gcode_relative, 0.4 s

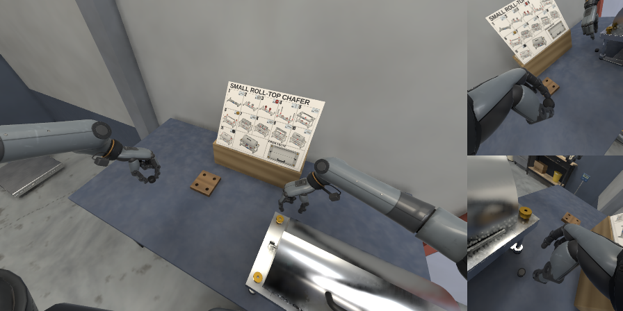R 501 -168 133, -23 -2 -97, 13 99 -6, 33, tips 17 11 124, 26 78 125, 6 44 75, -13 40 67. L 492 344 266, -19 -15 -97, -78 62 6, 10, tips 17 -27 123, 25 -62 125, 6 -45 63, -14 -42 57. Base. Camera 131 9 776, 70 8 -71, 12 -99 0

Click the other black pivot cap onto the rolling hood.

T1 G91 G1 X-9.5 Y-1.4 Z-64.6 A0.8 B1.0 C5.2 S26.0
T1 M100 (thumb) 0.1 2.6 0.0
T1 M100 (index) -0.2 -1.9 0.0
T2 G91 G1 X0.0 Y0.0 Z0.0 A0.0 B0.0 C0.0 S0.0
